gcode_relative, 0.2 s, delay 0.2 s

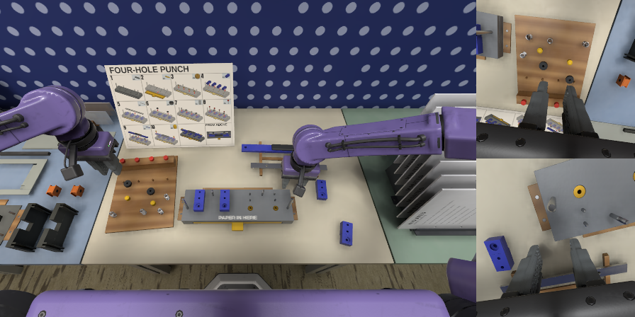R 432 -170 85, 0 1 -100, 8 100 1, 40. L 411 327 218, 0 0 -100, 0 100 0, 23. Base. Head 0 57. Camera 120 0 716, 54 0 -84, 0 -100 0

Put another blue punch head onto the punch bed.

T1 G91 G1 X5.6 Y-36.1 Z-12.7 A0.4 B0.0 C-1.0 S39.7
